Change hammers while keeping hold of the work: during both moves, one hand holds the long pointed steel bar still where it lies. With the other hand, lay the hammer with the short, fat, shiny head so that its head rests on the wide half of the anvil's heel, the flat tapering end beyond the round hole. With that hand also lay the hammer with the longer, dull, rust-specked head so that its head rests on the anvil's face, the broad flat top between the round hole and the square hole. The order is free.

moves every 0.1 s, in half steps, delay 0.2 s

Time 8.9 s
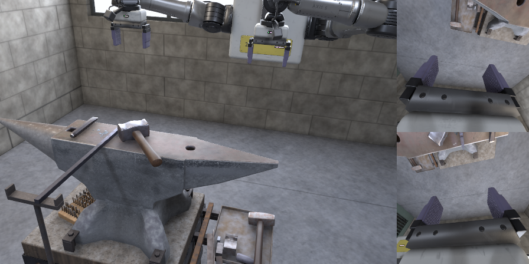C527 R448556515500600500403500524094e429522594 L557560489500600500403500525094e638523482

hold
B500496500
B500486500
B500471500
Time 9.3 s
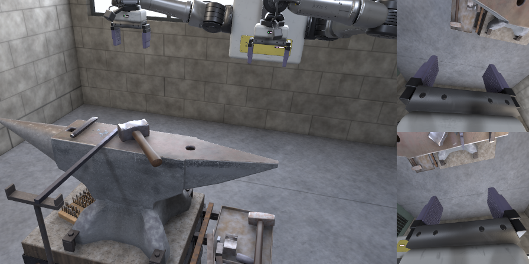C527 R448556515500600500403500524094e429522594 L557560489500600500403500525094e638523482

B500457500
B500447500
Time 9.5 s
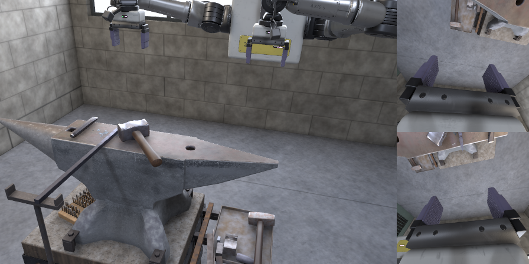C527 R446556516500600500403500524094e426522594 L555560489500600500403500524094e636523483

B500441500
B500439501
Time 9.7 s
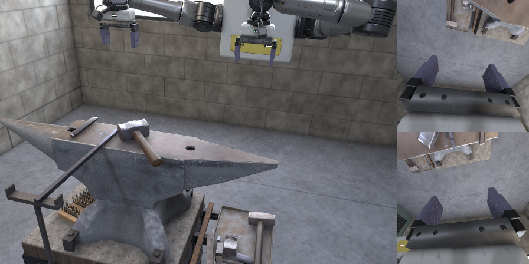C527 R435556519500600500403500524094e418522596 L544560492500600500403500525094e628524485

B500440501
B500445500
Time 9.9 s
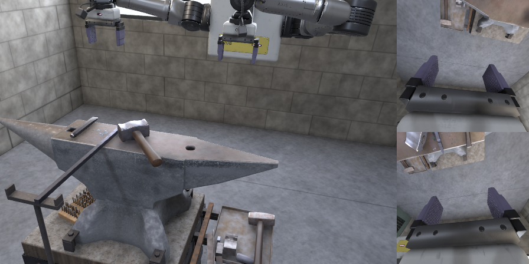C527 R422556522500600500403500524094e406522599 L532560495500600500403500525094e616523488

B500454500
B500465500
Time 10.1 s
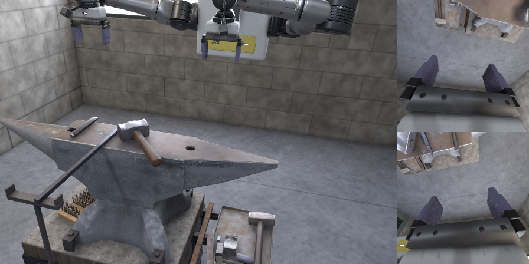C527 R410556525500600500403500524094e393522602 L519560498500600500403500524094e603523491

B500479500
hold
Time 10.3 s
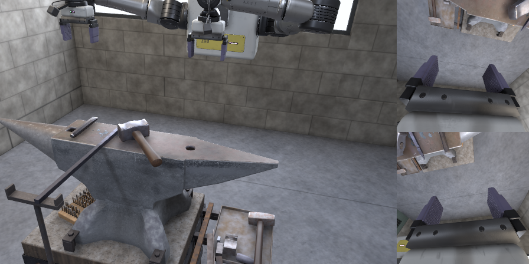C527 R402556527500600500403500524094e383522605 L511560500500600500403500525094e593523494

hold
hold
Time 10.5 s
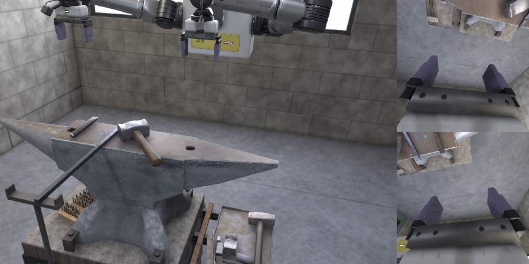C527 R396556528500600500403500524094e378522606 L506560502500600500403500524094e588523495

hold
hold
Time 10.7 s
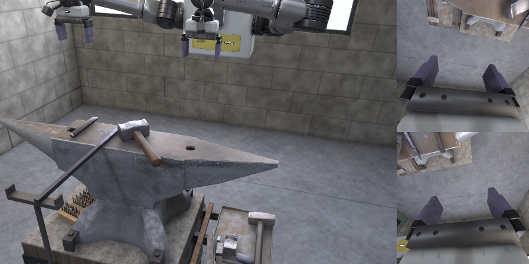C527 R398556528500600500403500524094e378522606 L507560501500600500403500524094e588523495

hold
hold
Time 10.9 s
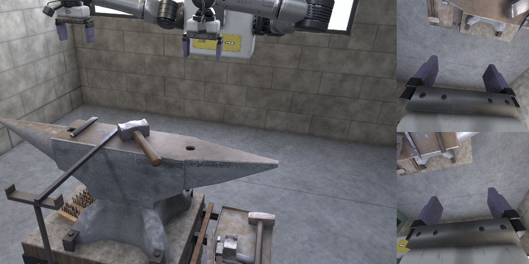C527 R398556528500600500403500524094e378522606 L507560501500600500403500524094e588523495

R514516492494500501460 L486514494498508501474
R526532486486500503460 L467528486497518504500
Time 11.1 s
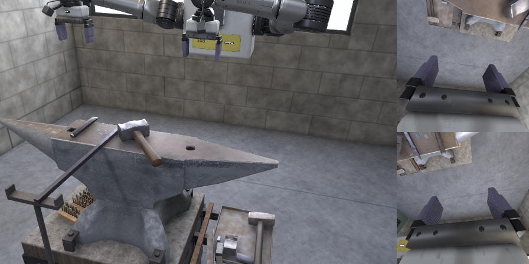C527 R398556528500600500403500524094e378522606 L507560501500600500403500524094e588523495

R541550478480500506460 L449544480494526506500
R553562472474500507500 L439554474492532506500
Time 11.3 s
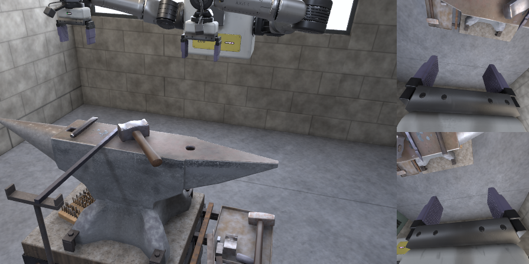C527 R399557527500600498403500524094e378523606 L506561501500600499404500526094e587524495

R559570466472500506500 L432562470490538507500
R561572465470500507460 L430562471490538507500
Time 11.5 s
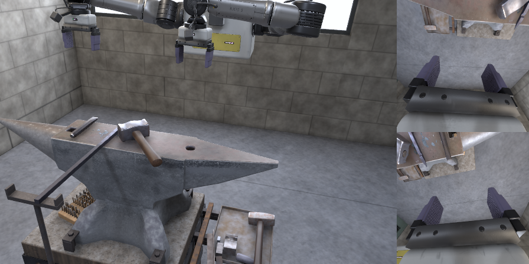C527 R404564524496599489403499525089e378524606 L499567498497600497408498538083e583527495

R562572467470500507460e502510474 L429562472490538507500
R562570467467500506468e506508465 L428562470490538507500
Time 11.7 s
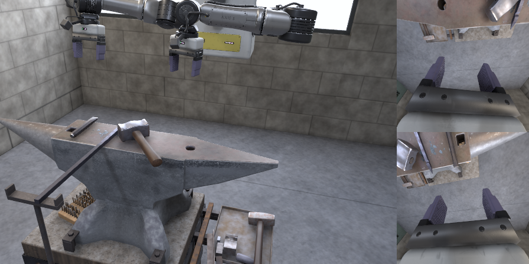C527 R410571521494598479403499525071e377526605 L492573495494600495414498551068e577531494

R562570467467500506500e507512458 L428562470490538507500
R562572467470500507500e509522445 L429562472491538509500
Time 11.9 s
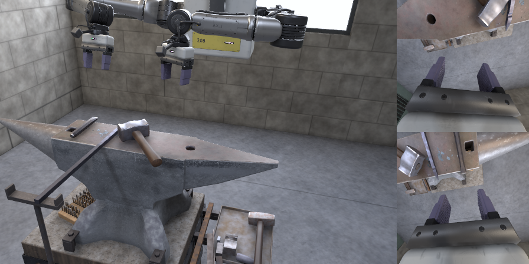C527 R417579517491594468403499525053e378527602 L484580492491599493422497562068e571535494

R562572467470500507500 L431560473491538509500
R564570466470500507500 L436558473490536507500
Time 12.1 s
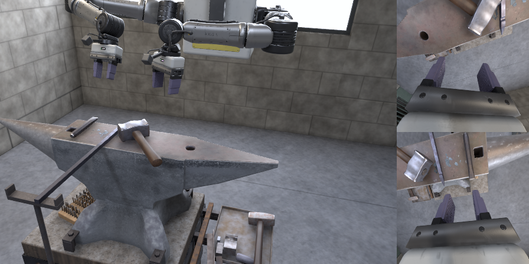C527 R423587514489590457403500525035e378528597 L476587489487599491431498573068e565540495

R560568468470500507500 L448544478492528506500
R555562471472500506500 L463530486496520505500
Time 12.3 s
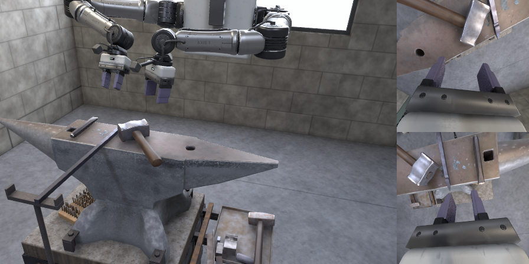C527 R430594510486584448403500525034e380531591 L469593486483598491442498582068e560544496

R544548477478500505500 L480518492496510502500
R532534483484500504500e518530461 L493508495498504501500
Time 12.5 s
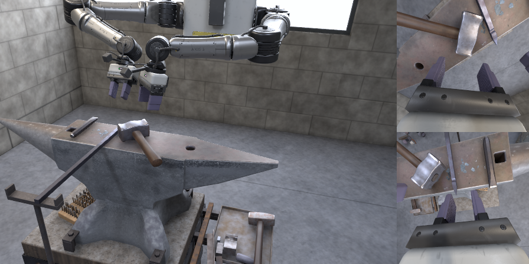C527 R435600508484580441403500525034e382536583 L465597485481598490449499586068e555547498

R516518492e514512475 L496502497
R505508497496500500500 Le500494500
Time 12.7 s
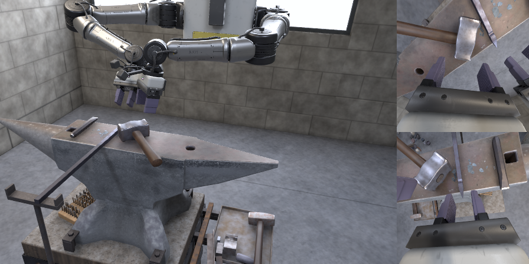C527 R441606504483573434403500525034e384541577 L462599484480597490453499588068e553549499

hold
hold
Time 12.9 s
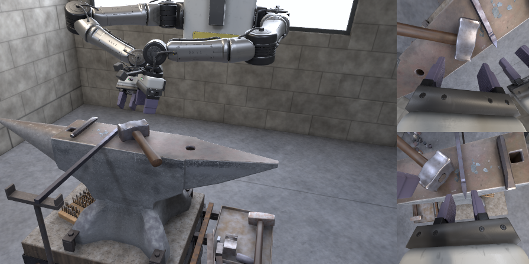C527 R442608504482571432403500525034e386543574 L462599483480597490453499588068e552549499

R500502500
hold
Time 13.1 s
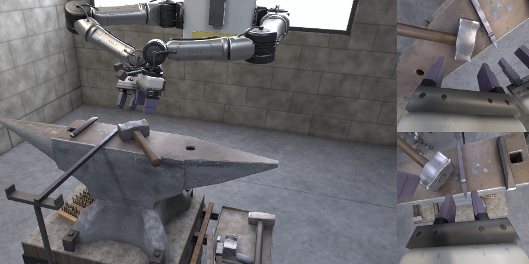C527 R442608504482571431403500525034e386543574 L462599483480597490453499588068e552548499

R499502494 L497502499
R493514474 L486512494499500503500
R486528453 L470524486
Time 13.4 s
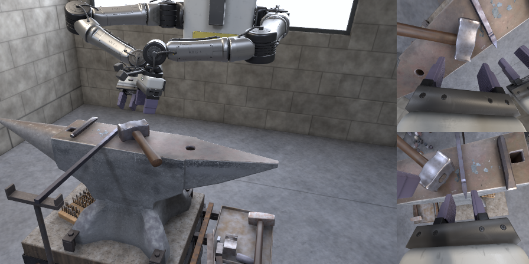C527 R442608504482571431403500525034e386543574 L462599483480597490453499588068e552548499

R485534447 L463534481497500504500
R486534453500500500466 L461540482
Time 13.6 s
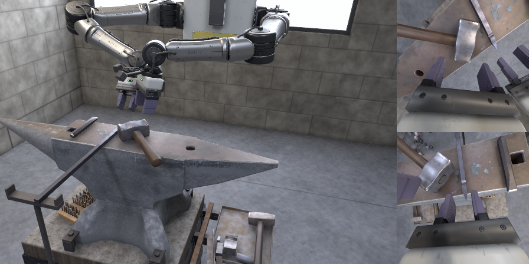C527 R442608503482571431403500525034e386543573 L462600483479597490453499588068e551549499

R492534468 L471540488
R496530480 L483538493
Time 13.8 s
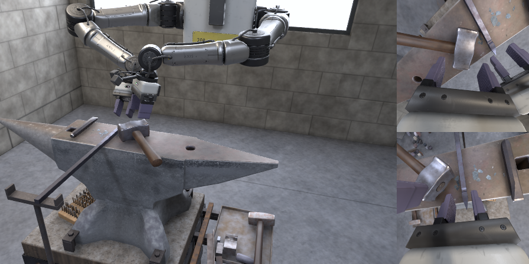C527 R440612497482571432403500525034e388545570 L458603481478597490453499588068e547551501

R497518490 L493532495498498501500
L496526497
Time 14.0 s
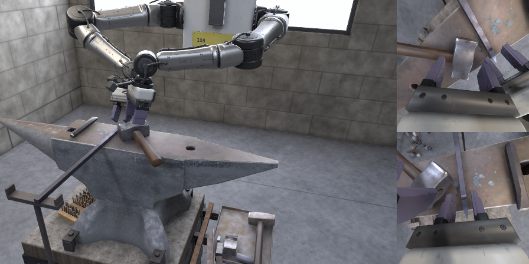C527 R439616492482571432403500525029e389547568 L453608479477597489453499588068e543554504

L499514498
hold
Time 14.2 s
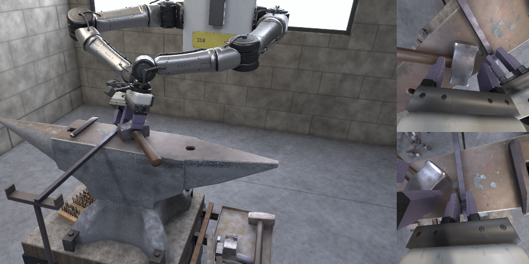C527 R438619491482571432403500526014e390549567 L452612479477597489453499588068e541556505

L500500500
L500500500500500500460
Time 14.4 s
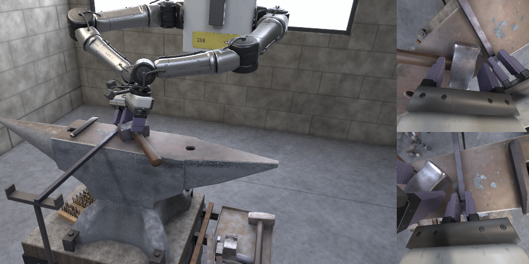C527 R438619491482571432403500525014e390549567 L452613479477597488452500588068e541557505

L500500500500500500460
L500500500500500500460
hold
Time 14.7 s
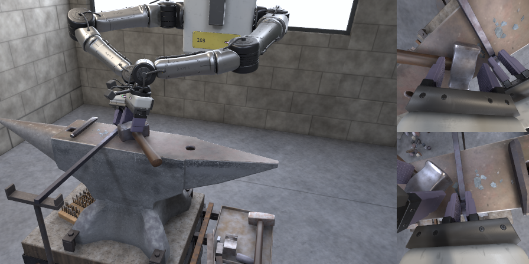C527 R438619491482571432403500525014e390549567 L452613479477597488452500588068e541557505

L500500500500500500460
L500500500500500500460
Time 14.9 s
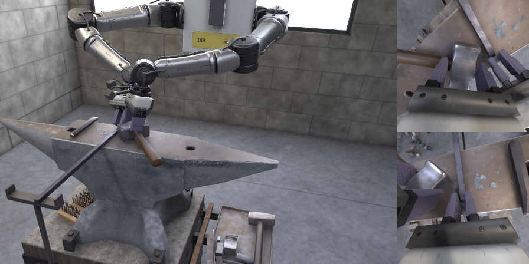C527 R438619491482571432403500525014e390549567 L452613479477597488452500588054e541557505

L500500500500500500490
L500500500500500500490
